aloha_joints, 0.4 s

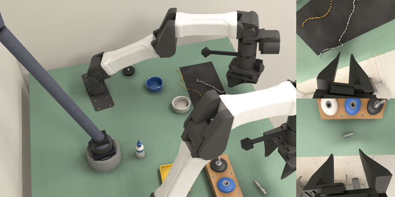R joints 1 26 73 81 88 -1, 401 -292 118, -1 3 -100, -4 100 3, 75. L joints 26 63 26 90 90 -21, 480 108 41, 1 -1 -100, 74 68 0, 31. Camera -91 -924 1166, 18 68 -71, 94 -34 -8
[0.462, 1.104, 0.457, 1.571, 1.565, -0.367, 0.41, 0.012, 0.451, 1.281, 1.416, 1.540, -0.025, 1.00]

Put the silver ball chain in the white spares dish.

[0.472, 0.920, 0.758, 1.419, 1.565, -0.367, 0.41, 0.012, 0.451, 1.281, 1.416, 1.540, -0.025, 1.00]
